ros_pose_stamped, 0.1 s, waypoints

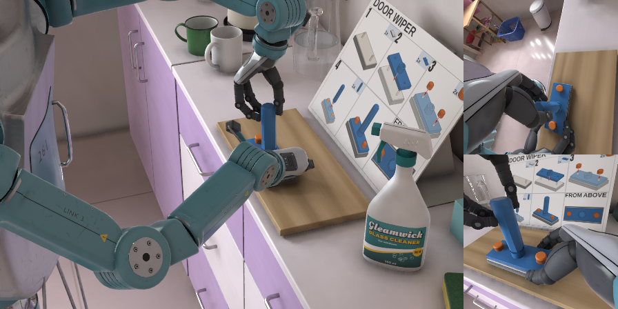R 541 165 842, -20 68 -71, 96 29 0, 53, tips 16 16 124, 21 81 126, 5 86 126. L 527 217 944, 33 -15 -93, 86 -37 36, 23, tips 14 -26 124, 21 -61 125, 4 -67 125. Base. Camera 431 -1081 1710, 2 83 -55, 100 -3 -2
right_pose: {position: {x: 0.5409, y: 0.1651, z: 0.8417}, orientation: {x: -0.550, y: -0.742, z: -0.229, w: 0.307}}
right_gripper: {position: 0.0531}
right_thumb: {thumb_x: 0.0156, thumb_y: 0.0156, thumb_z: 0.1244}
right_index: {index_x: 0.0213, index_y: 0.0813, index_z: 0.1255}
right_middle: {middle_x: 0.0046, middle_y: 0.0861, middle_z: 0.1257}
left_pose: {position: {x: 0.5268, y: 0.2168, z: 0.9444}, orientation: {x: 0.822, y: 0.539, z: 0.098, w: 0.154}}
left_gripper: {position: 0.0232}
left_thumb: {thumb_x: 0.0145, thumb_y: -0.0257, thumb_z: 0.1237}
left_index: {index_x: 0.0215, index_y: -0.0612, index_z: 0.1248}
left_middle: {middle_x: 0.0042, middle_y: -0.0667, middle_z: 0.1248}
base: {forward: 0.0000, left: 0.0000, turn_left: 0.000}

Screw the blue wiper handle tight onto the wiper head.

right_pose: {position: {x: 0.5406, y: 0.1662, z: 0.8400}, orientation: {x: -0.548, y: -0.744, z: -0.228, w: 0.307}}
right_gripper: {position: 0.0393}
right_thumb: {thumb_x: 0.0128, thumb_y: 0.0336, thumb_z: 0.1214}
right_index: {index_x: 0.0210, index_y: 0.0694, index_z: 0.1242}
right_middle: {middle_x: 0.0041, middle_y: 0.0792, middle_z: 0.1246}
left_pose: {position: {x: 0.5279, y: 0.2155, z: 0.9433}, orientation: {x: 0.835, y: 0.519, z: 0.099, w: 0.157}}
left_gripper: {position: 0.0081}
left_thumb: {thumb_x: 0.0154, thumb_y: -0.0528, thumb_z: 0.1141}
left_index: {index_x: 0.0206, index_y: -0.0441, index_z: 0.1180}
left_middle: {middle_x: 0.0049, middle_y: -0.0553, middle_z: 0.1201}
